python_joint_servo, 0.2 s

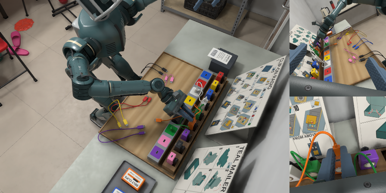R joints 121 39 -122 92 -128 45 77, 680 -223 136, 89 -1 -46, -1 -100 1, 12. L joints 110 58 -86 61 -11 96 -105, 477 287 305, -7 -98 -19, -77 18 -61, 110. Torso joints 205. Base. Camera 774 -768 1081, -29 47 -84, 85 52 0
right.servo_j([2.120, 0.688, -2.133, 1.614, -2.236, 0.784, 1.342])
right.gripper.move(0.012)
left.servo_j([1.925, 1.020, -1.496, 1.062, -0.187, 1.678, -1.836])
left.gripper.move(0.110)
torso.move(0.205)
base.move(0.000, 0.000, 0.000)

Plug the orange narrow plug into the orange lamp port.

right.gripper.move(0.000)
